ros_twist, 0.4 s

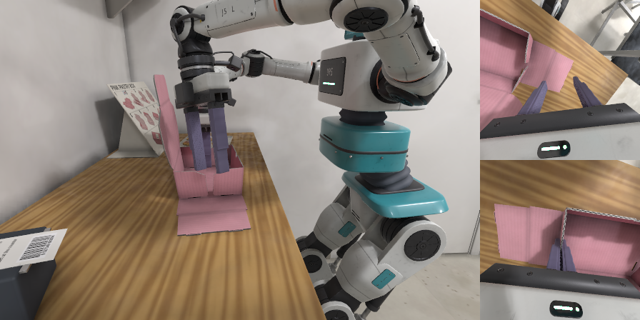R 514 -26 17, 0 -1 -100, -13 99 -1, 2. L 472 305 121, -10 15 -98, -62 76 18, 68. Base. Camera 422 812 290, -2 -95 -30, -100 2 -1

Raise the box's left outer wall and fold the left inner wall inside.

right_twist: {linear: {x: 0.000, y: 0.000, z: 0.000}, angular: {x: 0.00, y: 0.00, z: 0.00}}
right_gripper: {position: 0.000}
left_twist: {linear: {x: -0.023, y: 0.181, z: -0.046}, angular: {x: 0.34, y: 0.19, z: -1.11}}
left_gripper: {position: 0.068}
cmd_vel: {linear: {x: 0.000, y: 0.000}, angular: {z: 0.000}}
